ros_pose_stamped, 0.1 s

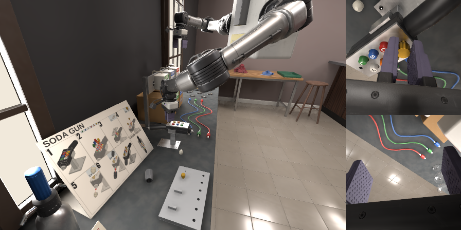R 326 -402 510, 4 3 -100, 47 -88 -1, 94. L 442 59 169, 0 0 -100, 35 -94 0, 16. Base. Camera 517 824 549, -11 -90 -42, -99 11 1
right_pose: {position: {x: 0.3263, y: -0.4019, z: 0.5098}, orientation: {x: -0.970, y: -0.242, z: -0.024, w: 0.011}}
right_gripper: {position: 0.0940}
left_pose: {position: {x: 0.4415, y: 0.0589, z: 0.1692}, orientation: {x: -0.984, y: -0.179, z: 0.002, w: 0.001}}
left_gripper: {position: 0.0159}
base: {forward: 0.0000, left: 0.0000, turn_left: 0.000}

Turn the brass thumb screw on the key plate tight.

right_pose: {position: {x: 0.3263, y: -0.4019, z: 0.5099}, orientation: {x: -0.970, y: -0.242, z: -0.024, w: 0.011}}
left_pose: {position: {x: 0.4404, y: 0.0590, z: 0.1702}, orientation: {x: -0.998, y: 0.055, z: -0.003, w: 0.000}}
left_gripper: {position: 0.0091}
